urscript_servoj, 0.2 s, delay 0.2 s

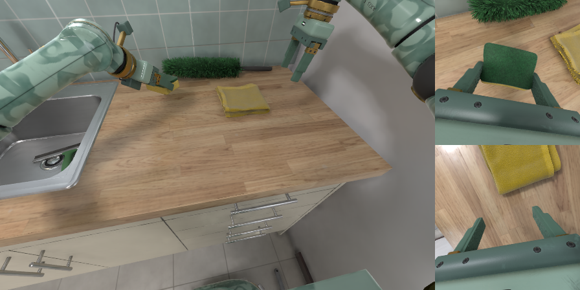R joints 109 39 -71 60 146 -139 -3, 617 -311 1050, 0 18 -98, 98 -17 -3, 85. L joints 95 29 -70 83 88 -72 37, 700 81 1004, 58 -41 -71, -59 -81 -1, 81. Torso joints 235. Camera 188 -14 1265, 64 -12 -76, -18 -98 0
servoj([1.8985, 0.6792, -1.2398, 1.0511, 2.5462, -2.4218, -0.0480]) # right
rq_move(57) # right
servoj([1.6526, 0.5009, -1.2283, 1.4423, 1.5364, -1.2625, 0.6471]) # left
rq_move(68) # left
set_torso([0.235])

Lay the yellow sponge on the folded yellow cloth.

servoj([1.8995, 0.6774, -1.2415, 1.0503, 2.5469, -2.4221, -0.0466]) # right
servoj([1.6571, 0.5143, -1.2273, 1.4664, 1.5477, -1.2754, 0.6609]) # left
rq_move(70) # left
